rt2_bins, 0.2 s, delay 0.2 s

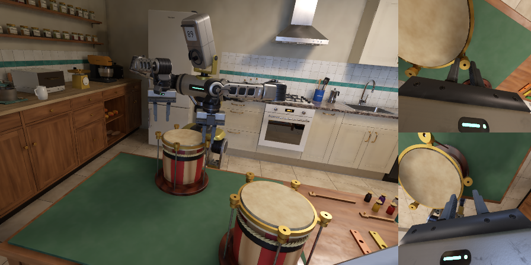R 492 4 298, 0 1 -100, 57 -82 -1, 37. L 471 211 243, 0 0 -100, -39 92 0, 23. Base. Camera 1212 464 572, -87 -34 -36, -40 91 8

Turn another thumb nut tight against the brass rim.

0 132 128 125 128 128 146 169 128 128 128 128 128 128 255 128 128 128
